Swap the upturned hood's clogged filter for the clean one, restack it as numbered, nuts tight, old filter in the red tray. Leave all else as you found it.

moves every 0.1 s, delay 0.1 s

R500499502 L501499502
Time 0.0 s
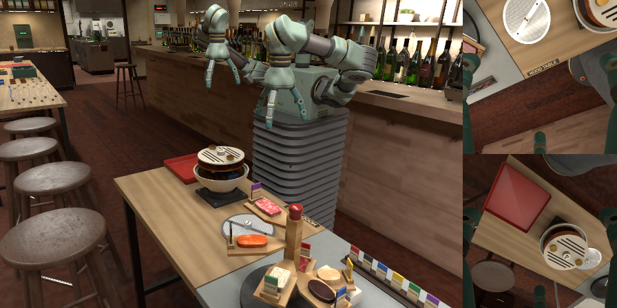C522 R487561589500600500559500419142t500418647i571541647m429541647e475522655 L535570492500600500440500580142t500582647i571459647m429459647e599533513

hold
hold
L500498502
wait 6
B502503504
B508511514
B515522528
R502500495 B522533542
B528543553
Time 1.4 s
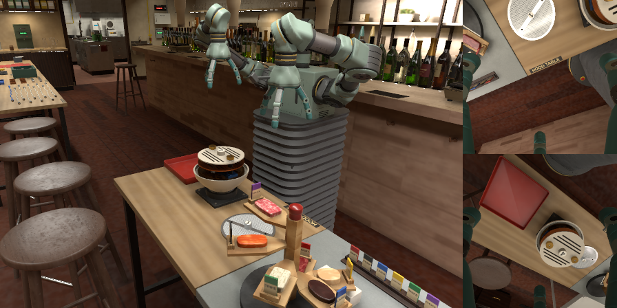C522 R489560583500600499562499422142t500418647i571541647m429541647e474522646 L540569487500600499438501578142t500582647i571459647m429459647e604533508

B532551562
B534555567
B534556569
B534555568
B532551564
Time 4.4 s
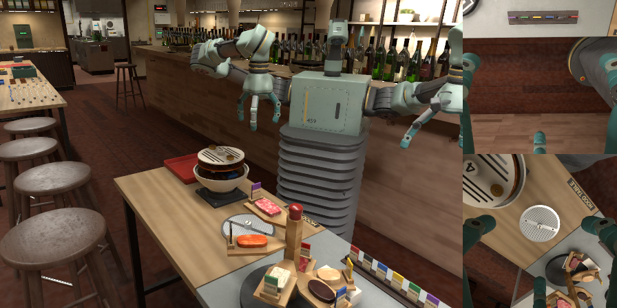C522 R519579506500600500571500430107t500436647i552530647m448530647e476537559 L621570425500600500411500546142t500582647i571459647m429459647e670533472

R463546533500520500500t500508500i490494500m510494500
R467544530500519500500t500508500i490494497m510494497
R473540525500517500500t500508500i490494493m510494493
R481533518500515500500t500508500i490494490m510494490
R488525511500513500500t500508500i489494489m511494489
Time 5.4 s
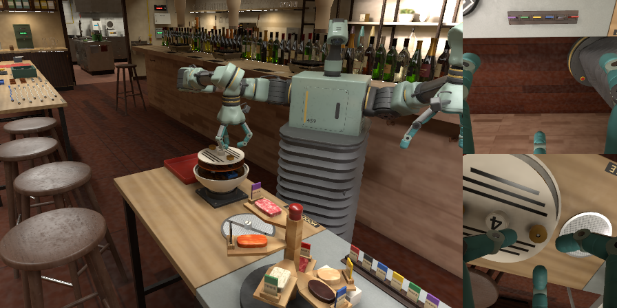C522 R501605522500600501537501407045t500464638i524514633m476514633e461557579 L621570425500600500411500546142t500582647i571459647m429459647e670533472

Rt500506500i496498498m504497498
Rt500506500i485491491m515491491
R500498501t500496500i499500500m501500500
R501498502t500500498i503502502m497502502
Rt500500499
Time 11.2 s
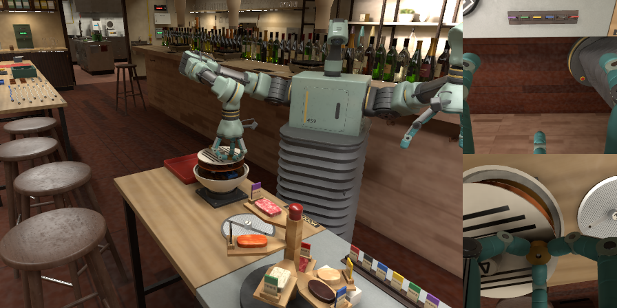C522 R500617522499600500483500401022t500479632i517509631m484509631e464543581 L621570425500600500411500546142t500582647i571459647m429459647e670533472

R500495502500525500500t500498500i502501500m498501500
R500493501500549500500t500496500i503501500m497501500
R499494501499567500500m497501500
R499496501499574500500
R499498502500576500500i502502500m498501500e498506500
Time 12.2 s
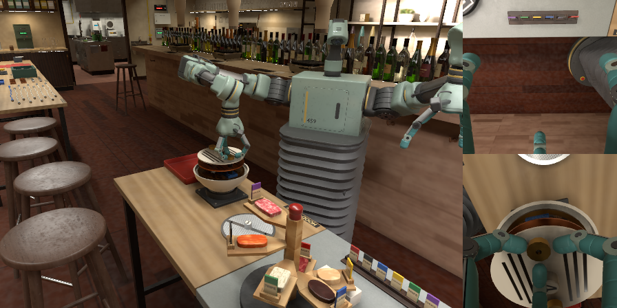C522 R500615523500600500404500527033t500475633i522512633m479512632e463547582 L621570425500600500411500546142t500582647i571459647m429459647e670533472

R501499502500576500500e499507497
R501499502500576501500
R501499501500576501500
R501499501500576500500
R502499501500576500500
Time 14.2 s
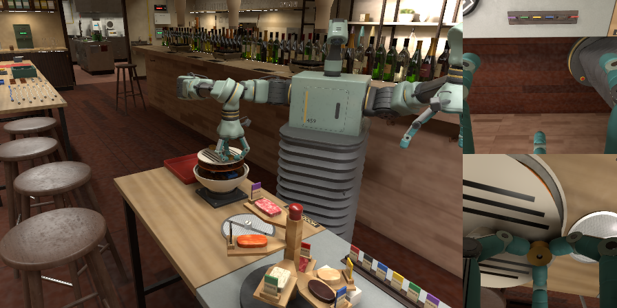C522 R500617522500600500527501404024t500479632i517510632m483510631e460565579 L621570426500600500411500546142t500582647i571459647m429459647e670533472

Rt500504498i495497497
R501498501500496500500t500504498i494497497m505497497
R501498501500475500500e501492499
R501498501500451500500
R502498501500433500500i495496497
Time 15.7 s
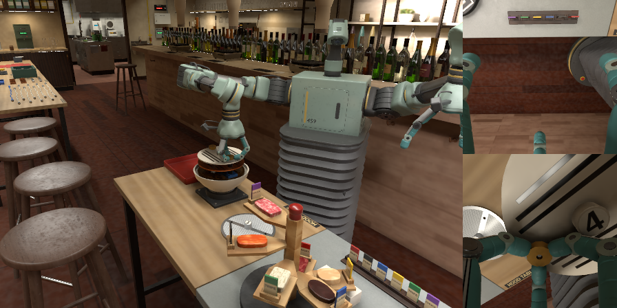C522 R500617523500600500550500587021t500481631i516509631m484508631e461554581 L621570425500600500411500546142t500582647i571459647m429459647e670533472

R499498502500423500500e502490500
R498498502499423500500
R498498501499423500500
R498498501500424500500
R498498500500424500500e503489499
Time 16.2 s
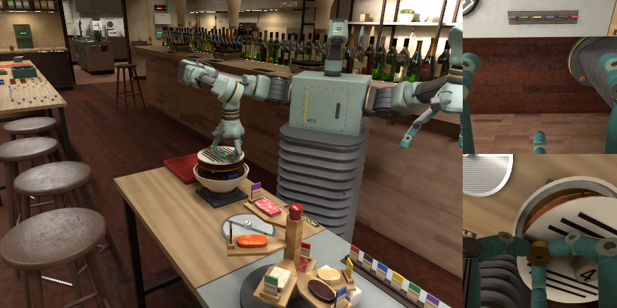C522 R500617523500600500443500582021t500480631i516509631m484508631e462551582 L621570425500600500411500546142t500582647i571459647m429459647e670533472

R499498500500424500500
R499498500500424500500
R499498500500424500500
R499498500500424500500i493493494m509497494
R500498500500423500500
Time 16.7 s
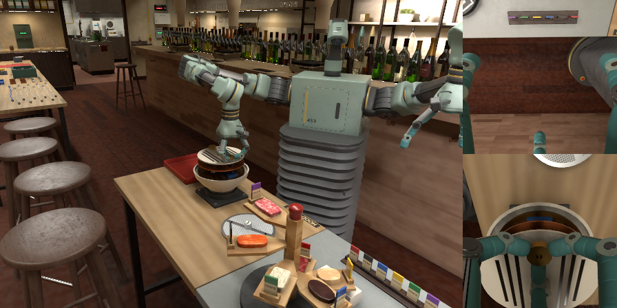C522 R500617523499600501401499485021t500480631i516509631m484507631e463547581 L621570426500600500411500546142t500582647i571459647m429459647e670533472

R500498500500423499500
R501498500500423499500e504491497
R501498500500428500500
R501498500499449500500
R501498500500473500500
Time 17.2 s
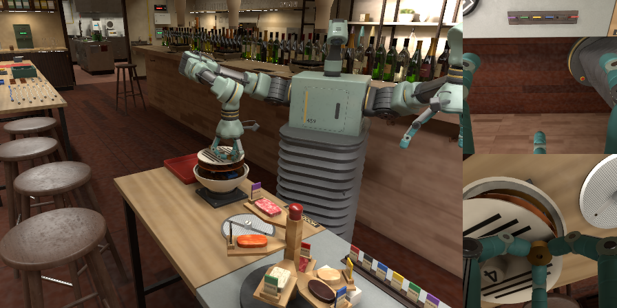C522 R500617522500600500469500405021t500480631i517508631m485508631e464543581 L621570426500600500411500546142t500582647i571459647m429459647e670533472

R501498501500491500500t500505497i494495496m506498496
Rt500504498i495496497m504499498
hold
Rt500503498i496497498m504499498
R501498501t500501499i499499499m502499499
R501496501500504500500t500499500i501500500m499500500
R501494501500525500500t500498500i502501500m498501500
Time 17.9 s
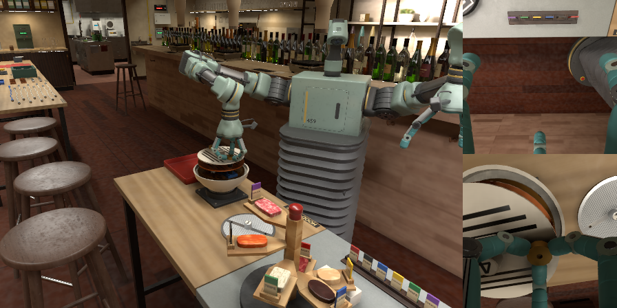C522 R500617522500600500483500401023t500480632i517509632m484509631e464543581 L621570426500600500411500546142t500582647i571459647m429459647e670533472

R500493501500549500500t500497500i503501500m498502500
R500494501500567500500t500497499m498502499
R499497502500574500500i502501500
R500499502500576500500t500499500i501502500m497502500e498505499
R500499502500577500500t500499501m497501501
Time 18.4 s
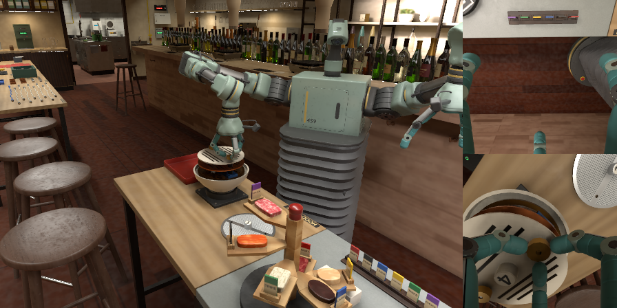C522 R500615522500600500426500433030t500476631i520510632m481511631e464544582 L621570426500600500411500546142t500582647i571459647m429459647e670533472

R500499502500576500500m498501501
R500499502500576500500i501501501m499501501
R501499502500576500500
R501499502500577500500
R501499502500577500500
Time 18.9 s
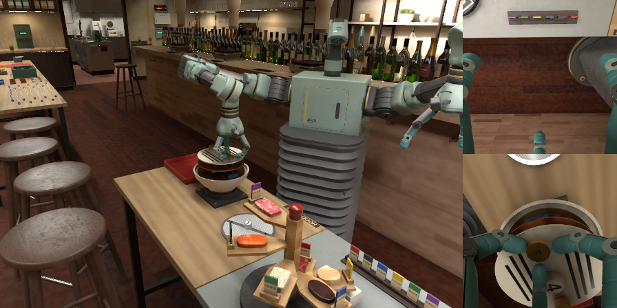C522 R500615523500600500407500538033t500475632i521512633m479512632e463547582 L621570426500600500411500546142t500582647i571459647m429459647e670533472

R501499502500576500500e499507498
R501499502500576501500
R502499501500576501500
R502499501500576500500
R502499501500576500500
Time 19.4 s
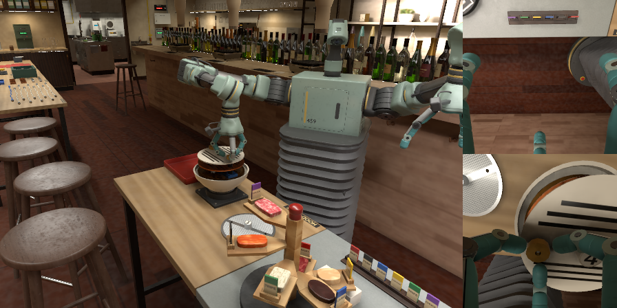C522 R500615523500600500495500600034t500475632i522512633m479512632e462550582 L621570426500600500411500546142t500582647i571459647m429459647e670533472

R501499501500576500500
R501499500500576500500
R501499500500577500500e499508496
R501499500500577500500
R500498500500576500500
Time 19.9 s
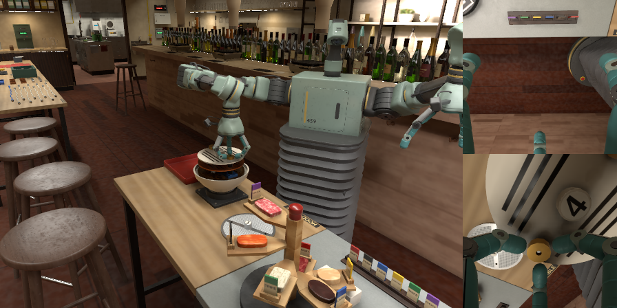C522 R500615523500600500588500548034t500475632i522512633m479512632e461555581 L621570426500600500411500546142t500582647i571459647m429459647e670533472

R500499500500576500500
R500499500500576500500
R500501501500576500500t500505501i496498500m503498501
R500502500500576500500i495498500m504498501
R500505501500572500500t500505500i495498500m504498500e499512497
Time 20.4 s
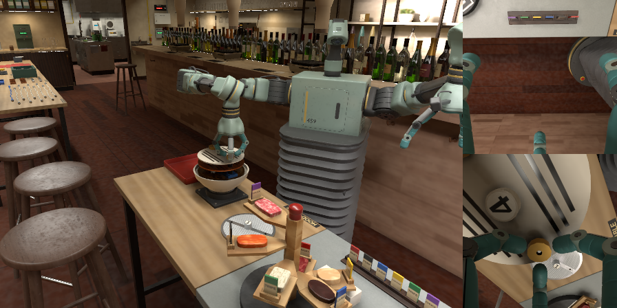C522 R500615522500600500581500442033t500475632i521512633m479512633e460559580 L621570426500600500411500546142t500582647i571459647m429459647e670533472

R500504501500552500500t500501500i499499500m502499500
Rt500501498i497498497m503498497
R500500500500509500500t500504497i493496495m507496495
Rt500505497i492496495
hold
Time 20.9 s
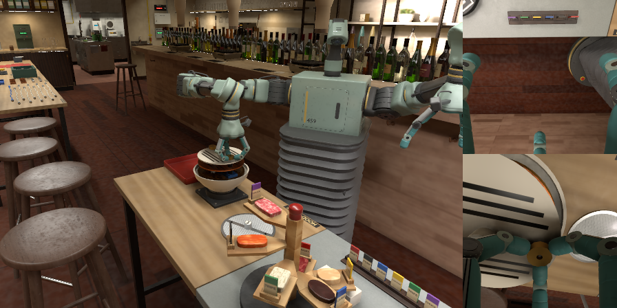C522 R500617522500600500527500404024t500480632i517509632m483510632e460563580 L621570426500600500411500546142t500582647i571459647m429459647e670533472

R500498501500496500500i493498496
R500498501500475500500t500505497i491497495m506496496
R501498501500451500500i490497495m508495496
R501498501499432500500t500506497i490495494m509495495
R501498501499425500500m509495494
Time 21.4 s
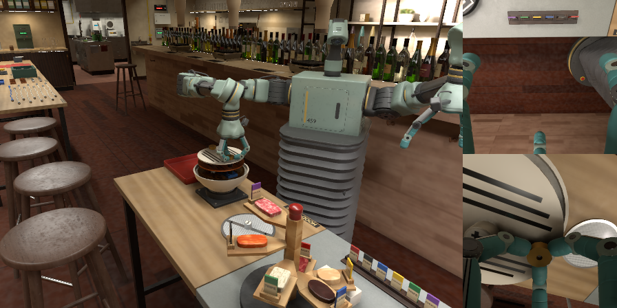C522 R500617522500600501548501412022t500480631i516509631m484509631e460562580 L621570426500600500411500546142t500582647i571459647m429459647e670533472

R500498501499423500500t500506496m510496494
R500498502500423500500
R500498502500424500500e502487501
R501498502500424500500
R500498502500424500500
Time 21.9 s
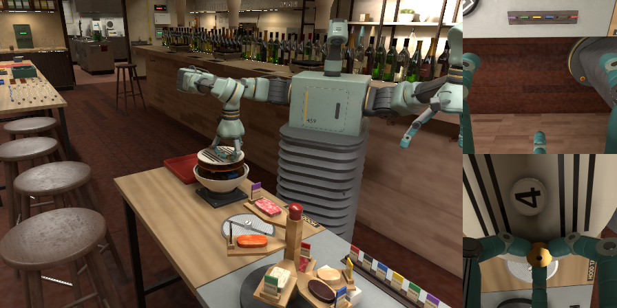C522 R500617523500600500600500504021t500481631i516509631m484509631e461557581 L621570425500600500411500546142t500582647i571459647m429459647e670533472

R500498502500424500500
R500498502500424500500
R500498502500424500500
R500498502500423500500e503488499
R500498502500423500500
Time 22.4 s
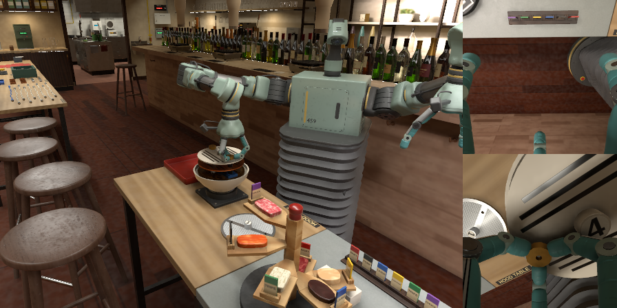C522 R500617523500600500540500592021t500480631i515509631m484508631e461553581 L621570425500600500411500546142t500582647i571459647m429459647e670533472

R500498501500423500500
R500498501500424500500
R500498501500424500500
R500498501500424500500
R500498501500423500500
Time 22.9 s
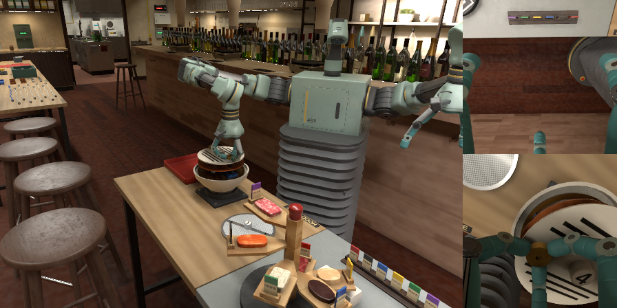C522 R500617523500600501435499576021t500480631i516508631m484508631e462549581 L621570425500600500411500546142t500582647i571459647m429459647e670533472

R500498501500423500500e503490499
R500498501500423499500
R500498501500424499500
R500498501500424499500
R500498501499424500500
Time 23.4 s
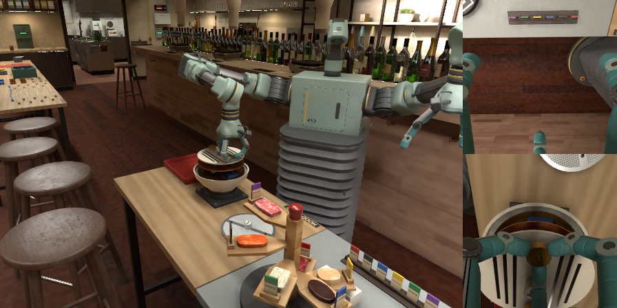C522 R500617522500600501404500473021t500480631i516508631m484508631e463545581 L621570425500600500411500546142t500582647i571459647m429459647e670533472

R500498501499424500500
R500498501499428500500e504492497
R500498501500448500500
hold
R499498501500491500500
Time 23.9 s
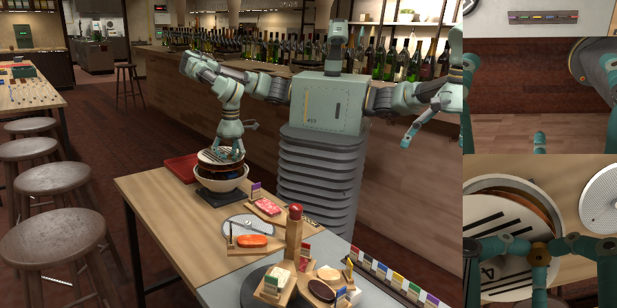C522 R500617522500600500475500403021t500480631i516509631m484509631e464542581 L621570426500600500411500546142t500582647i571459647m429459647e670533472

hold
hold
R499497501t500505498i493497496m508497496
R499496501500505500500t500502500i497499499m503499499
R499494501500525500500t500499500i501500500m499500500
R499494501500549500500t500498500i501501500m498501500
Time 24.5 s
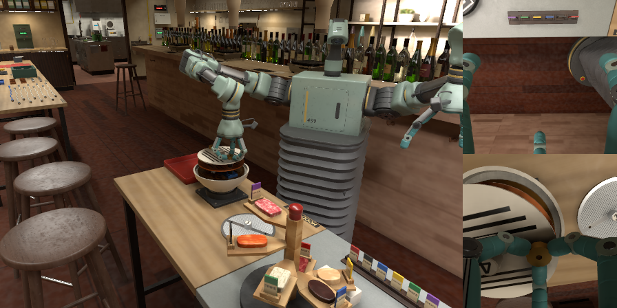C522 R500617522500600500483500402022t500480632i517509632m484509632e465542581 L621570425500600500411500546142t500582647i571459647m429459647e670533472

R499494501500568500500t500497499i502502499m497501499
R499497502500575500500t500497499i502502499m497501499
R500498502500576500500
R500499502500576500500t500499500i502502500m498502500e498506499
R501499502500576500500t500499501i502501501m498502501
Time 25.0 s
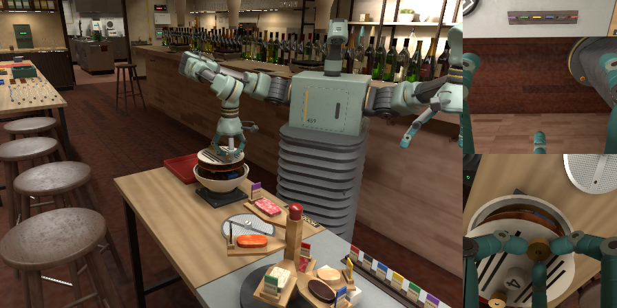C522 R499615522500600501413500451030t500476631i520511632m481510631e464544582 L621570426500600500411500546142t500582647i571459647m429459647e670533472

R500499502500576501500i501501501
R501499502500576501500i501501501
R501499502500576500500
R501499502499577500500
R501499502500577500500e498507499
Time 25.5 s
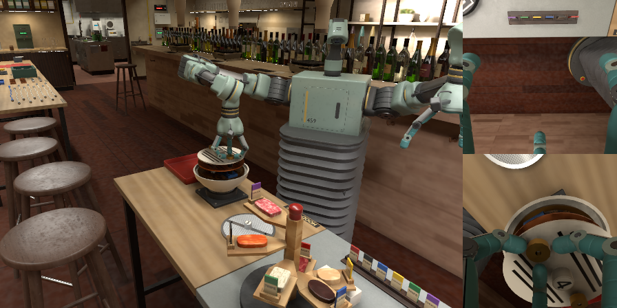C522 R500615523500600500418499558033t500475632i521512633m479512632e463547582 L621570426500600500411500546142t500582647i571459647m429459647e670533472

R502499502500576500500
R502499501500576500500
R502499501500576500500
R501499500500576500500
R501499500500576500500
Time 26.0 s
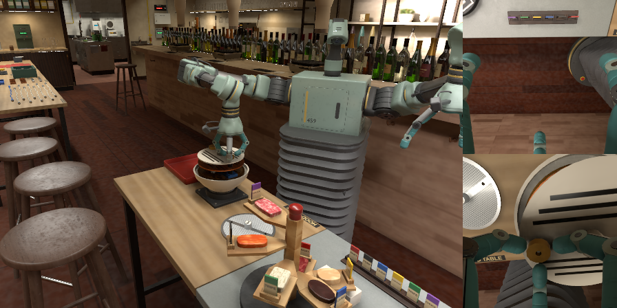C522 R500615523500600500517500599033t500475632i521512633m479512632e462550582 L621570426500600500411500546142t500582647i571459647m429459647e670533472

R501499500500577500500e499508496
R501499501500577500500
R501499501500576500500
R501499500500576500500
R500499500500576500500
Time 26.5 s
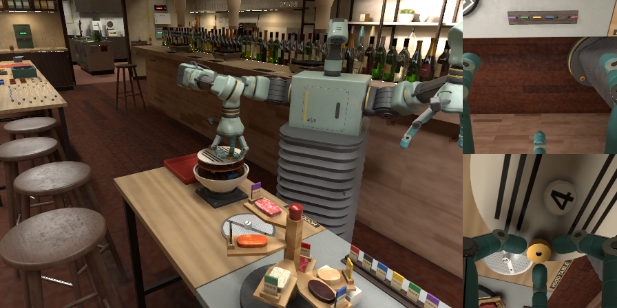C522 R500615523500600500596500527033t500475632i521512633m479512632e461554581 L621570426500600500411500546142t500582647i571459647m429459647e670533472

R500499500500576500500
R500500500500576500500t500505500i496498500m503498500e499509497
R500502500500576500500m504498500
R500503500500572500500t500505500i496497500
R500503501500552500500t500499500i496498500m504498500
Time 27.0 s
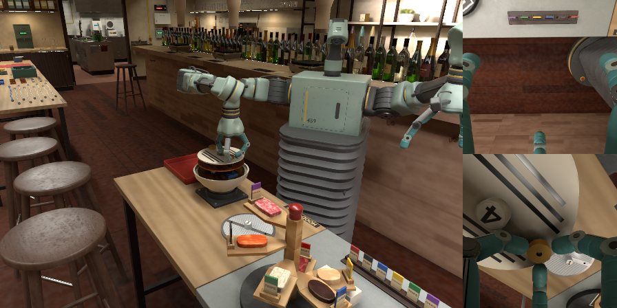C522 R500616522500600500566500425028t500478632i519511633m481511632e460559580 L621570426500600500411500546142t500582647i571459647m429459647e670533472

Rt500501499i497498498m502499499
R500500501500509500500t500504497i493496495m506497496
Rt500507496i491495493m508495494
hold
R500498501500496500500t500507497i490495495m508494496
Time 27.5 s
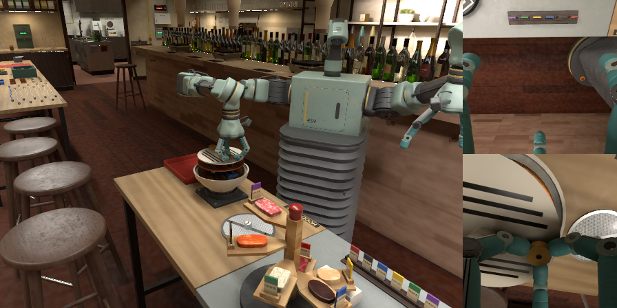C522 R500617522500600500526500404022t500480631i516509631m484510631e460562580 L621570425500600500411500546142t500582647i571459647m429459647e670533472

R501498501500475500500m508494495
R501498501500451500500t500507497i490495494
R501498502500433500500m509495494
R501498502500426500500t500508496i491493494m510495494
R500498502500424500500
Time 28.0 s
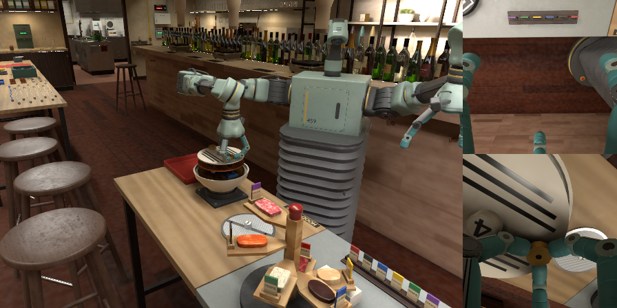C522 R500617522499600500565501424021t500480632i515510632m484509631e460560580 L621570426500600500411500546142t500582647i571459647m429459647e670533472

R500498502500423500500e502487501
R500498502500423500500
R500498502500424500500
R500499502500424500500
R500499502500424500500
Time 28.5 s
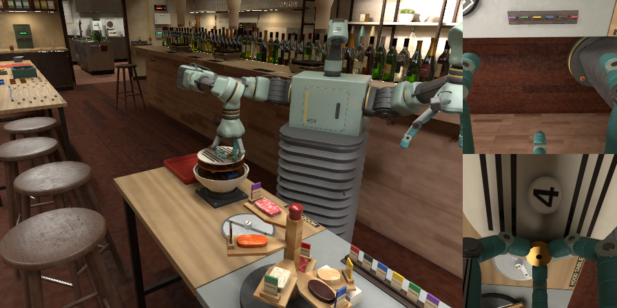C522 R500617523499600500597501526021t500481632i515510632m484509631e461555581 L621570425500600500411500546142t500582647i571459647m429459647e670533472

R500499502500423500500
R499499502500424500500e503488500
R499498502500424500500
R499498501500424500500
R499499501500423500500t500507496i492493494m511496494
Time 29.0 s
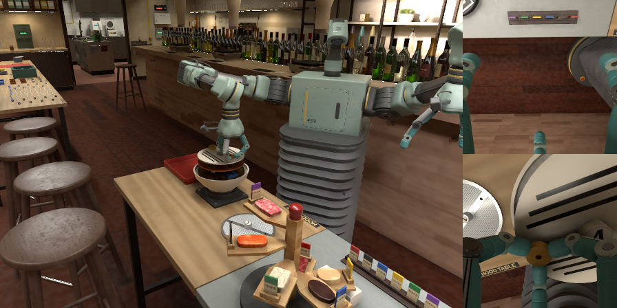C522 R500617523500600500518500598021t500481632i515510632m484509631e462551582 L621570425500600500411500546142t500582647i571459647m429459647e670533472

R499499501500423500500
R499499501500423500500
R499499501500424500500
R499498500500424500500e503490498
R500498500499424500500
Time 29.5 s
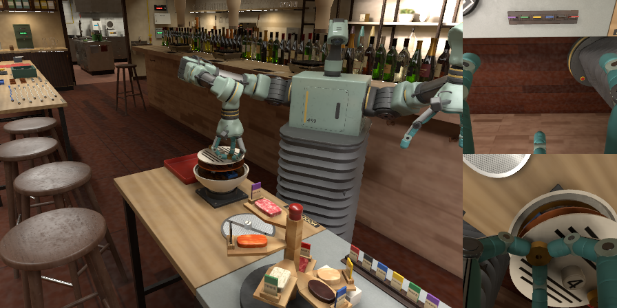C522 R500617523500600501419500559021t500480632i515509632m484509631e463548582 L621570425500600500411500546142t500582647i571459647m429459647e670533472

R500499500499424500500
R500499500499424500500
R500499500500423500500
R500499500500423500500i492493494m510497495
R501499500500423500500e504491497
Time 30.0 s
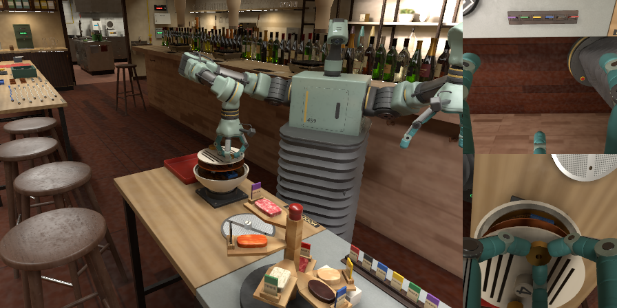C522 R500617522500600500412500453021t500480632i515509632m484509631e464544581 L621570426500600500411500546142t500582647i571459647m429459647e670533472

R501499501500428500500
R501498501500449500500
R501499501500473500500
R500499501
hold
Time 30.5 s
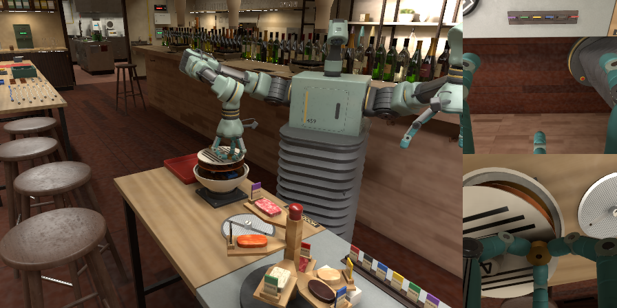C522 R500617522500600500481500402021t500480632i516509632m485510631e465541581 L621570425500600500411500546142t500582647i571459647m429459647e670533472

hold
R500498501t500505497i494495496m507497496
R500497501500504500500t500502499i498498499m502499499
R500495501500525500500t500499500i501500500m499500500
R500494501500549500500t500498500i501501500m498501500
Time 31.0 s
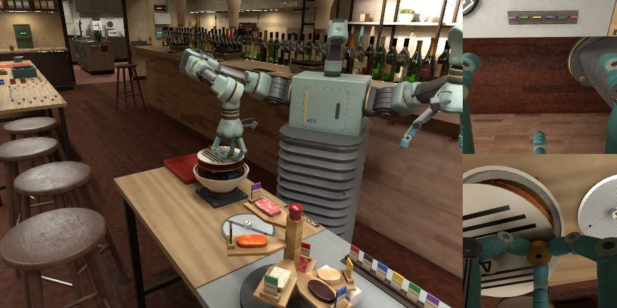C522 R500616522500600500481500402022t500480632i517509633m485510632e465541581 L621570425500600500411500546142t500582647i571459647m429459647e670533472

R500495501500567500500t500497500i502502500m497501500
R500497502499574500500t500496499i503502499m496502499
R500499502500576500500i503502499m497502500e498506499
R500499502500576500500t500499500i503502500
R500499502500576500500m498500501
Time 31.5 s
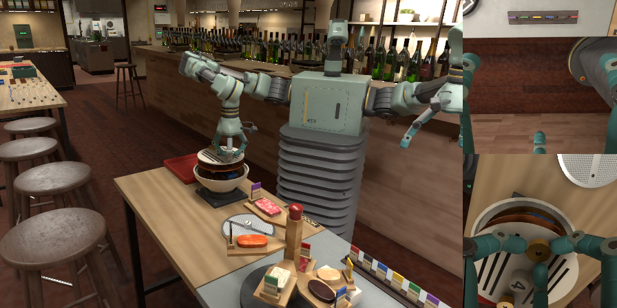C522 R500615522500600500408500462031t500475632i520511632m481512631e464543582 L621570426500600500411500546142t500582647i571459647m429459647e670533472

R500499502500576500500
R501499502500576500500
R501499502500576500500
R501499502500576500500e498506499
R501499502500576501500m499500500
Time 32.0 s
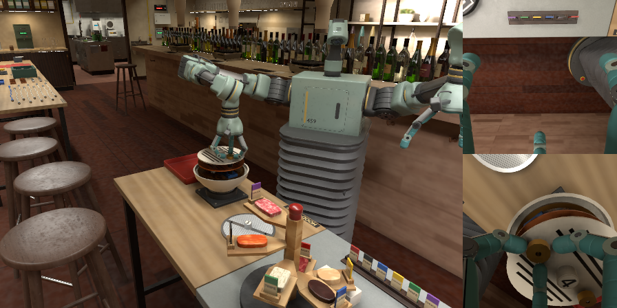C522 R500615523500600500425500566033t500475632i521512632m479512632e463547582 L621570426500600500411500546142t500582647i571459647m429459647e670533472

R501499502500577501500
R502499501500577500500
R502499501500576500500
R502499501500576500500
R501499501500576500500
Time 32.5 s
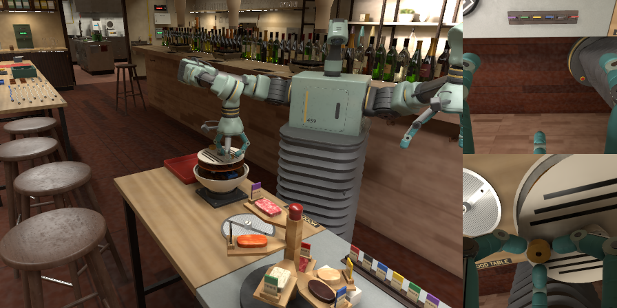C522 R500615523500600500528500596033t500475632i521512632m478512632e462550582 L621570426500600500411500546142t500582647i571459647m429459647e670533472

R501499500500576500500e499507497
R501499500500576500500
R501500500500576500500t500504500i496498500m503498500
R501501500500576500500t500505500m504498500
R500503500500572500500i496498500m504498500
